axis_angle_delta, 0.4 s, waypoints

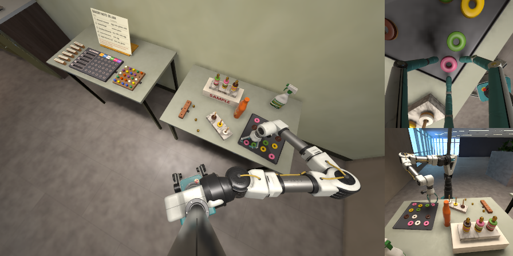R 260 -527 31, 0 0 -100, -64 77 0, 58, tips 0 -35 200, 31 18 199, -30 17 199. Base. Camera 126 -28 1039, 35 -10 -93, -29 -96 -1

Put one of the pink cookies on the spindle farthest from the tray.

position: -0.1 0.1 -1.2; rotation: 0.74 0.67 0.05 0.1; gripper: 4.6; thumb: 0.0 0.8 0.0; index: -0.4 -0.3 0.0; middle: 0.4 -0.2 0.0
base: 0.0 0.0 0.0
